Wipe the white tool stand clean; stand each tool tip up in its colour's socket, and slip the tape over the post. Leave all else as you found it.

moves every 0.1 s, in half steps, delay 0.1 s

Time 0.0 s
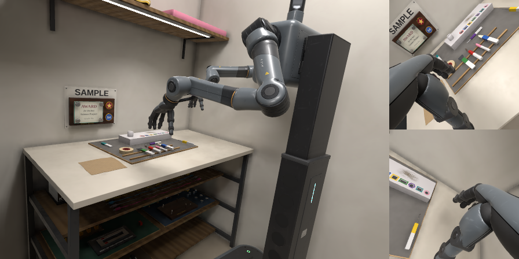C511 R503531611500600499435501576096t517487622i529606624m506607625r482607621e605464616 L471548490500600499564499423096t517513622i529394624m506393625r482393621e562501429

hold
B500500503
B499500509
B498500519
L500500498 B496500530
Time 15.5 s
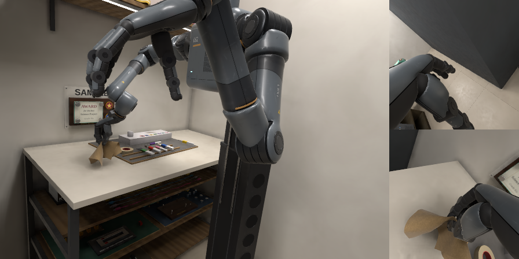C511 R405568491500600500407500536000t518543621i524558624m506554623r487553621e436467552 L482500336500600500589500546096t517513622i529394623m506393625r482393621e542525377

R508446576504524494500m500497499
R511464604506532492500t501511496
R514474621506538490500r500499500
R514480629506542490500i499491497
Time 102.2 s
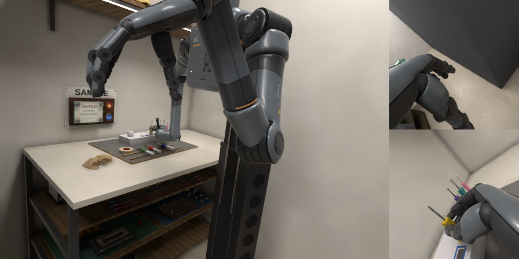C511 R439573602421515560560498580011t517533624i525560625m506560625r486542556e474486570 L482500336500600500589500546096t517513622i529394623m506393625r482393621e542525377

Rt500498500i500502500m500502500
Rt500498500i500502500m500502500
Rt500498500i500502500m500502500
Ri500502500m500502500r500499503
Rr500498506
Rr500498506
Rr500499506
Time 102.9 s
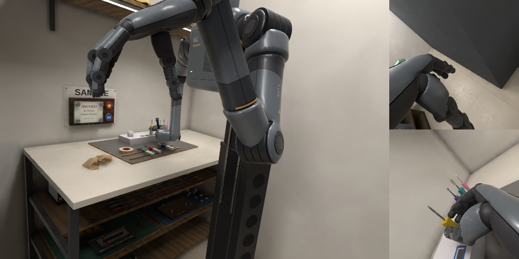C511 R439573602421515560560498580017t517530624i525564625m506563625r487541559e474486570 L482500336500600500589500546096t517513622i529394623m506393625r482393621e542525377

Rr500500505
hold
hold
R504500496
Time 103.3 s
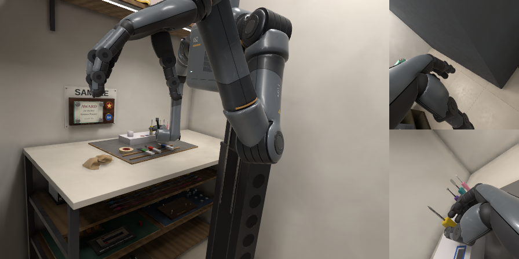C511 R439573602421515560560498580018t517530624i525564625m506564625r487540566e474486570 L482500336500600500589500546096t517513622i529394623m506393625r482393621e542525377

R510498492
R523494485
R533488478498500500500
R525490483e490488502
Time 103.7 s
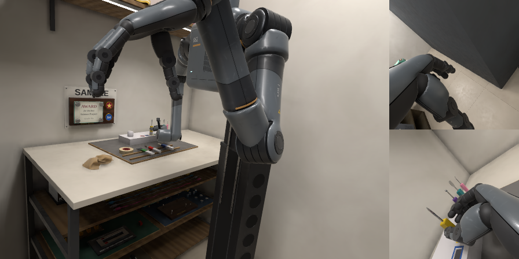C511 R441572600421515560560498580018t517530624i525564625m506564625r487540566e474485571 L482500336500600500589500546096t517513622i529394623m506393625r482393621e542525377

R510496494e468490494
R500500500500500500500e455492488
Re455494486
Re455494484
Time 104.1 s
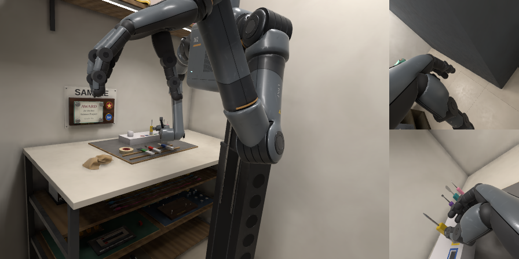C511 R445571598421516559560499580018t517530624i525564625m506564625r487540566e469483570 L482500336500600500589500546096t517513622i529394623m506393625r482393621e542525377

Re457496482
Re461496482
Re461498480
R500500500e457498476
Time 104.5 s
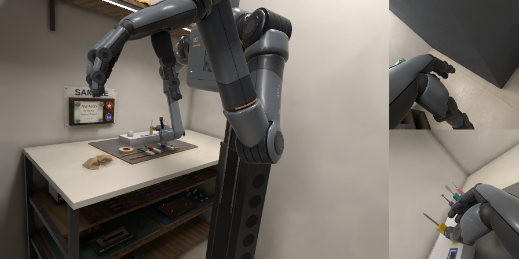C511 R445571598421516559560499580018t517530624i525564625m506564625r487540566e460482566 L482500336500600500589500546096t517513622i529394623m506393625r482393621e542525377

R500500500e459500474
R500500500e461500474
Re461502472
R504500500498500498500t500497500i500502500m500503500e465500474
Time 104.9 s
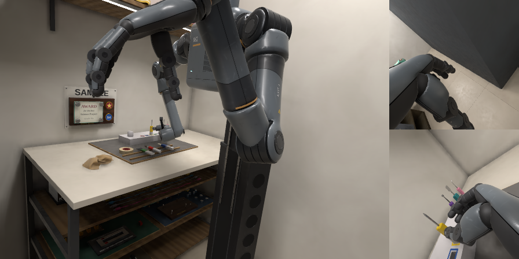C511 R444571598421516559560499580018t517530624i525564625m506564625r487540566e452482561 L482500336500600500589500546096t517513622i529394623m506393625r482393621e542524377

R518496499488496495500t500495500i500505500m500505500e486480497
R536496496473492487500
R544498504459486482500
R543502514449482476500
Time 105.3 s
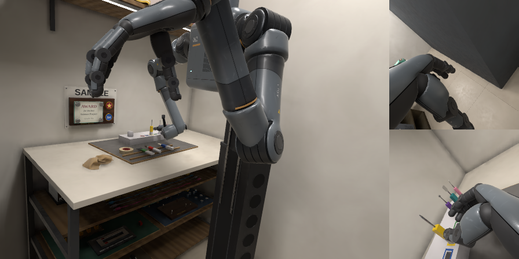C511 R448571597420525555557504582026t517526624i525568625m506568625r487540566e448478560 L481500335500600500589500546096t517513622i529394623m506393625r482393621e542524377

R539500516445482471500
R537500512442484467500
R531502511442484463500
R525506511442484459500
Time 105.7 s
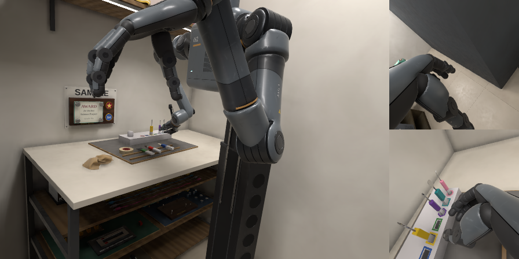C511 R457572599424558529551526582027t517525624i526569625m506569625r487540566e453459567 L482500336500600500589500546096t517513622i529394623m506393625r482393621e542524377

R518510507446486455500
R512512503452490452500
R508506500468494460500
R504500496482496469500
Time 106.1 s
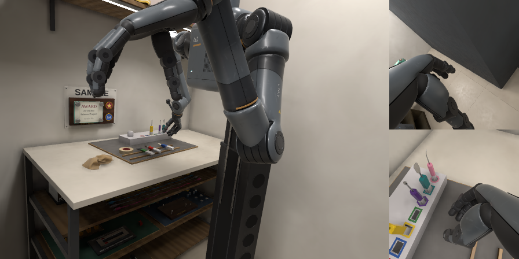C511 R462575599445583494554541573027t517525624i526569625m506569625r487540566e460442569 L482500336500600500589500546096t517513622i529394623m506393625r482393621e542524377

R499500488487496475500
R499498488489496475500
R501500486489498477500
R497498478489498483500
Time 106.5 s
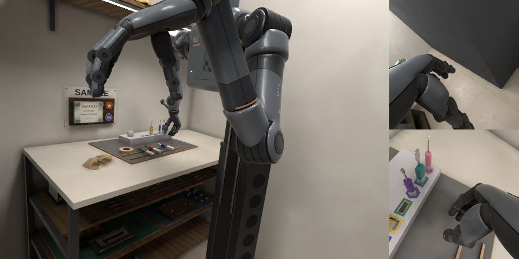C511 R464576596464592483561537570027t517525624i526569625m506569625r487540566e462438568 L482500336500600500589500546096t517513622i529394623m506393625r482393621e542524377

R497494480495498488500
R499492488501498488500
R502492490503498488500
R499492486501498488500
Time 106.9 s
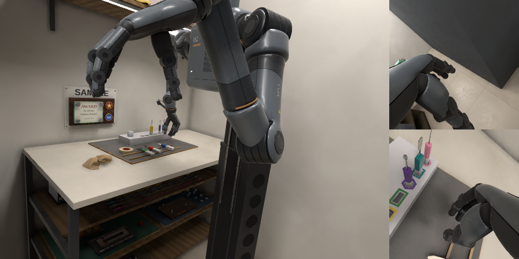C511 R464575593475595479564532570027t517525624i526569625m506569625r487540566e463436568 L482500336500600500589500546096t517513622i529394623m506393625r482393621e542524377

R501494484499498488500
R501494484499498488500
R501494482499498488500
R501494482499498488500
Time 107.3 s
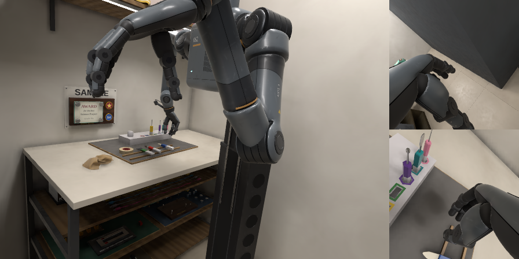C511 R464573590484597480566526571027t517525624i526569625m506569625r487540566e463434567 L482500336500600500589500546096t517513622i529394623m506393625r482393621e542524377

R501492480499498486500
R500480458505492478500
R497468436514486467500
R491478440519486471500
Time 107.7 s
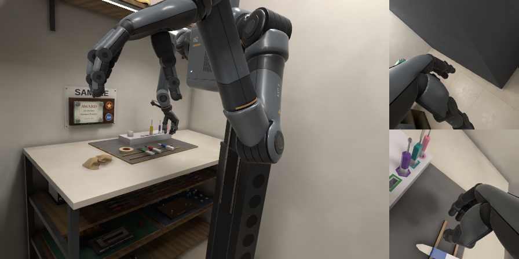C511 R465571584496598480566517573027t517525624i526569625m506569625r487540566e463433567 L482500336500600500589500546096t517513622i529394623m506393625r482393621e542524377

R490498456515490481500
R493514474508494492500
R495520488
R498514498
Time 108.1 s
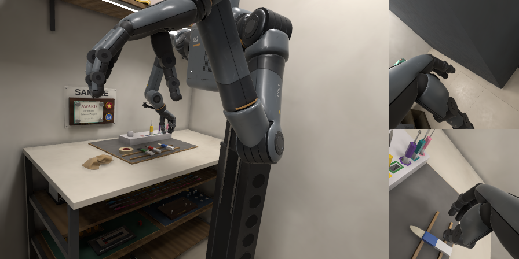C511 R464569574512599491561500579027t517525624i526569625m506569625r487540566e460436567 L482500335500600500589500546096t517513622i529394623m506393625r482393621e542524377

hold
hold
R502500498
hold
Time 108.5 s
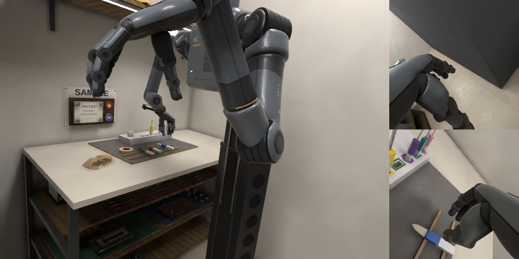C511 R464571574512599491561500579027t517525624i526569625m506569625r487540566e459438567 L482500336500600500589500546096t517513622i529394623m506393625r482393621e542524377

R498510496
R496520494
R491534488500498500500
R489546485
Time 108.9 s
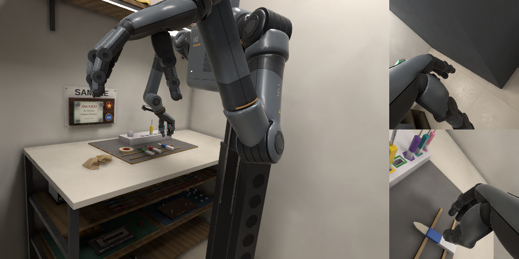C511 R464573573512599491561500579027t517525624i526569625m506569625r487540566e457440567 L482500336500600500589500546096t517513622i529394623m506393625r482393621e542524377

R491546486
R494538492
R496532496
R500526498
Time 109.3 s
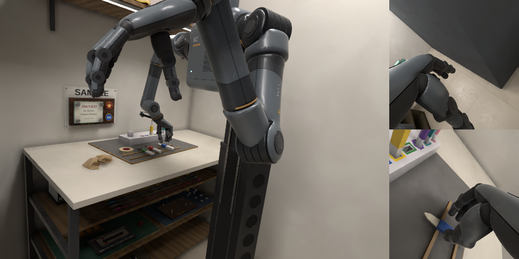C511 R462582571512599491561500580027t517525624i526569625m506569625r487540566e452449566 L482500336500600500589500546096t517513622i529394623m506393625r482393621e542524377

R502520500
R500514500
hold
hold
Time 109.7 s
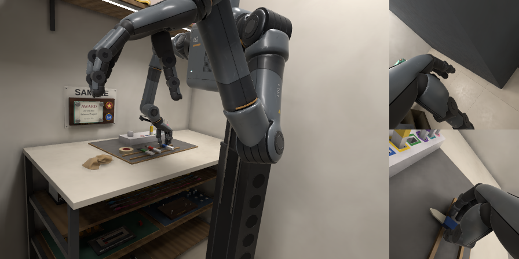C511 R462587570512599491561500580027t517525624i526569625m506569625r487540566e450454565 L482500336500600500589500546096t517513622i529394623m506393625r482393621e542524377

hold
R500500502
R500504502
R500506500
R500506498
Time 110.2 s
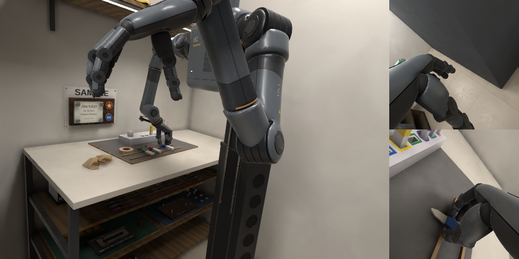C511 R462587571512599491561500580027t517525624i525569625m506569625r487540566e450454565 L482500336500600500589500546096t517513622i529394623m506393625r482393621e542524377

R500500500
hold
R500500500
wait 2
Ri500499500
